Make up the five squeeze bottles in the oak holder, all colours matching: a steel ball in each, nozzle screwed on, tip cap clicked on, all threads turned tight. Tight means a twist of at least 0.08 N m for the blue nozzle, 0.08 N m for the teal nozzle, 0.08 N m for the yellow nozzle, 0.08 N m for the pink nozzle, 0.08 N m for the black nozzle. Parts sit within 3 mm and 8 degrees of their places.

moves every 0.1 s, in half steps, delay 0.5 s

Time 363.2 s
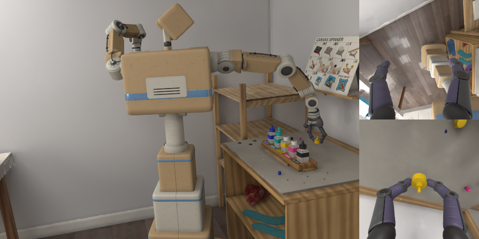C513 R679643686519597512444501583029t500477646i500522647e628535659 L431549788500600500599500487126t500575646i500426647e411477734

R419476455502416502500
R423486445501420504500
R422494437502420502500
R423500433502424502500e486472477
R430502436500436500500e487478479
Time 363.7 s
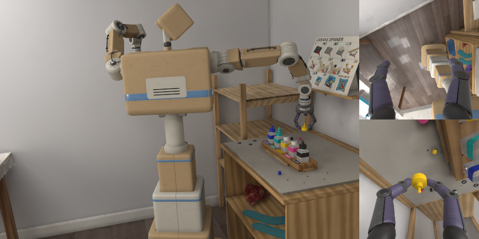C513 R662626689507598521403501525028t500478646i500522646e626521644 L431549788500600500599500487126t500575646i500426647e412477734

R443504447500452500500
R460504462500472502500
R474504475500486502500t500509497i500486495
R486504487t500505498i500491497
R493502495
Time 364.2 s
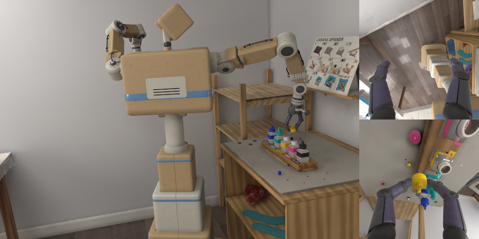C513 R641624675490597520412500453028t500478646i500522646e622511636 L431549788500600500599500487126t500575646i500426647e412477734

hold
Ri500491498
hold
hold
hold
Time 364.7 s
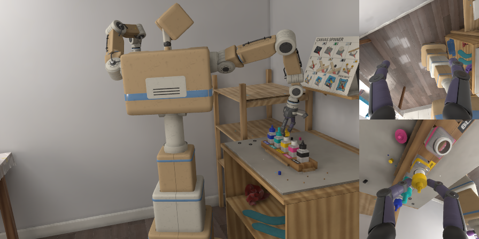C513 R632626666485597517426500433028t500477646i500522646e620508634 L431549788500600500599500487126t500575646i500426647e412477735

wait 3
R498500498
R499504496
R496504497
hold
R498500498
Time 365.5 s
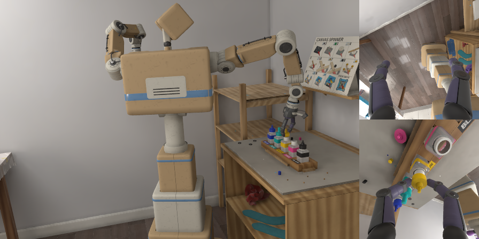C513 R631626666485597517426500433029t500477645i500523647e620508634 L431549788500600500599500487126t500575646i500426647e412477734

R498502498
R498504500
R498504500
R498502498
hold
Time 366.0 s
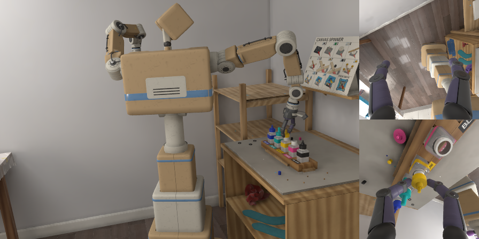C513 R631627666485597517426500433029t500477645i500523647e621509634 L431549788500600500599500487126t500575646i500426647e412477734

Rt500508498i500489496
Rt500509498i500487496
Rt500507498i500489497
Rt500503499i500497499
R496496497t500499500i500502501
Rt500497500i500504500
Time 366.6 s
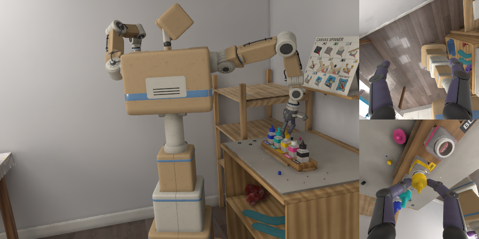C513 R631628666485597517426500433029t500477645i500522647e621510635 L431549788500600500599500487126t500575646i500426647e412477734

R498496498500492498500t500495500i500505500
R498496500500460488500
R496496501498426477500t500498500
R494496501496408477500i500502500
R496496501492402478500e507498520
R496496501491402480500
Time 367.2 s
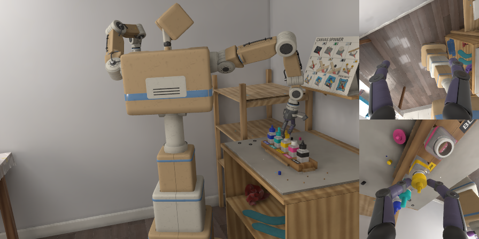C513 R631628666485597517426500433032t500475646i500524647e621510635 L431549788500600500599500487126t500575646i500426647e412477734

R498496500491406482500t500504500i500495500
R498498498492440488500
Rt500504500
R496500499500496500500t500504500i500495500
Rt500499500i500495500
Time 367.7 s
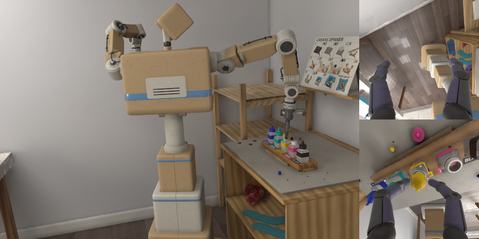C513 R631628666493600507480505402040t500472646i500528647e622508639 L431549788500600500599500487126t500575646i500426647e412477735

Rt500502500i500495499
R498496498500502500500t500508498i500488496
Rt500514495i500482493
R498498498500508500500t500515495i500481493
R496498497500544500500t500515495i500480493
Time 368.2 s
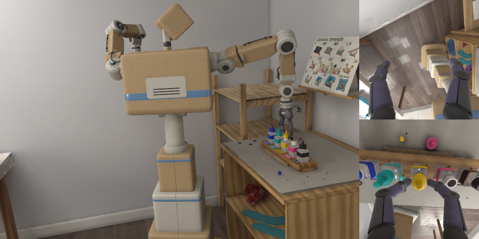C513 R631628666500600500525500403032t500476646i500524647e623508641 L431549788500600500599500487126t500575646i500426647e412477734

R496498499500584500500
R498496500500606500500
R498498498500608500500e499510486
R498498498500610498500
R498498498500610500500
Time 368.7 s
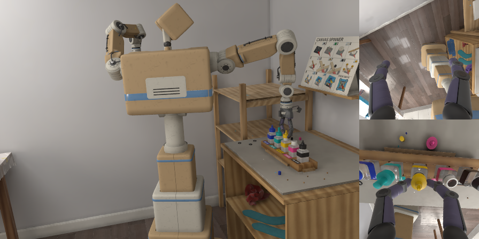C513 R631628666500600500523500403028t500477645i500522646e623508641 L431549788500600500599500487126t500575646i500426647e412477734

R498498498500608500500
R498498500500610500500
R496496499500610500500
R498496498500608500500
R498498498500608500500e498508487
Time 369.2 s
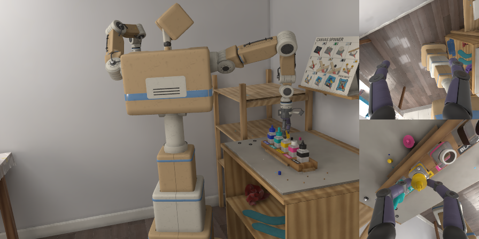C513 R631628666500600500439500421028t500477645i500522646e622510639 L431549788500600500599500487126t500575646i500426647e412477734

R498498498500612500500
R498498500500612500500
R496498497500608500500
R496496497500608500500
R498496498500608500500e498510489
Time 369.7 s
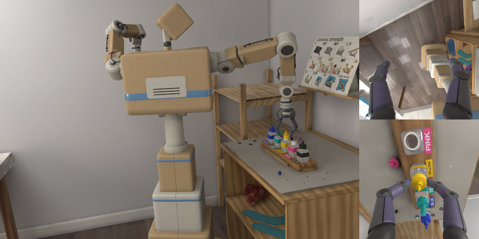C513 R631628666500600500400500508028t500477645i500522646e622511638 L431549788500600500599500487126t500575646i500426647e412477734

R498498498500610500500
R498498500500610500500
R498498498500612500500
R498498500500610500500
R496496497500608500500e498512489
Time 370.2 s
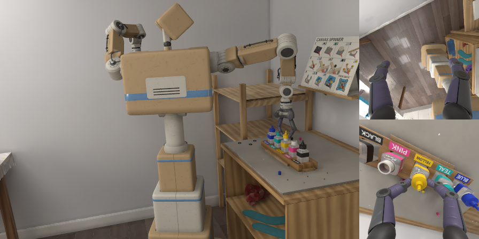C513 R631629666500600500453500588028t500477645i500522646e622513635 L431549788500600500599500487126t500575646i500426647e412477734

R496498497500610500500
R498498498502608500500
R498496500500602500500t500511497i500484495
R496496499500564500500t500504499i500494499
R496494499500524498500t500499500i500501500
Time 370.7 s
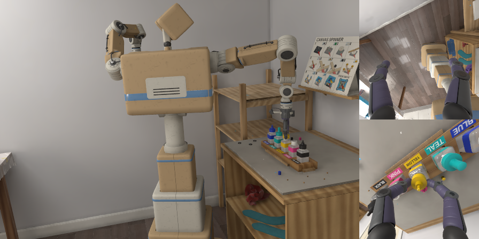C513 R631629666500600500549500587028t500477645i500522646e621515633 L431549788500600500599500487126t500575646i500426647e412477734

Rt500497500i500503500
R498496498500500500500t500495500i500504500
hold
Rt500498500i500503500
hold
